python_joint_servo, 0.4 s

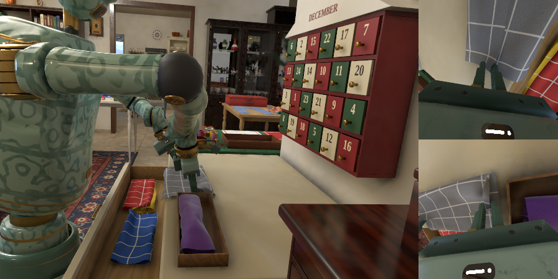R joints 108 21 -119 112 83 -58 114, 486 -22 777, 20 25 -95, 6 -97 -24, 14. L joints 55 63 -73 138 51 -92 14, 457 237 774, 54 -2 -84, -84 0 -54, 14. Torso joints 224. Base. Camera 414 -885 1118, 12 97 -21, 99 -11 6
right.servo_j([1.888, 0.367, -2.073, 1.950, 1.445, -1.020, 1.988])
right.gripper.move(0.014)
left.servo_j([0.954, 1.101, -1.271, 2.410, 0.892, -1.610, 0.243])
left.gripper.move(0.014)
torso.move(0.224)
base.move(0.000, 0.000, 0.000)

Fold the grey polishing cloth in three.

right.servo_j([1.951, 0.321, -2.078, 1.905, 1.653, -1.092, 1.802])
left.servo_j([1.033, 1.093, -1.251, 2.407, 1.144, -1.698, 0.232])
